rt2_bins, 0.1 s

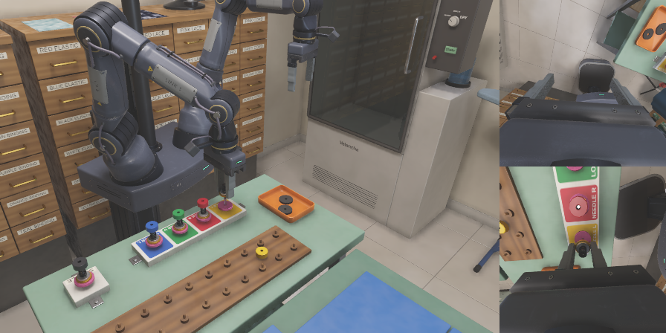R 438 -179 78, 0 0 -100, -96 27 0, 30. L 443 213 259, 0 0 -100, 0 -100 0, 110. Base. Camera 928 -832 624, -46 73 -50, 84 54 1

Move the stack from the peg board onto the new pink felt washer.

0 128 128 127 128 128 128 210 128 128 128 128 128 128 0 128 128 128
